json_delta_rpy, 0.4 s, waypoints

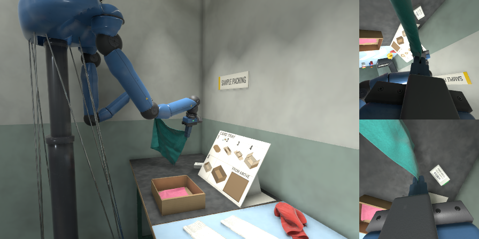R 585 -85 229, -5 26 -96, 97 24 2, 2. L 459 104 376, 52 -63 -58, 84 26 47, 3. Base. Camera -177 -1208 462, 53 84 -10, 85 -53 -1

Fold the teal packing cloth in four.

{"right": {"position": {"x": 2.6, "y": -5.8, "z": 23.0}, "rotation": {"roll": -12.0, "pitch": -3.2, "yaw": 9.2}, "grip": 0.03}, "left": {"position": {"x": -19.5, "y": 7.6, "z": -22.0}, "rotation": {"roll": -3.7, "pitch": 8.3, "yaw": 7.5}}}
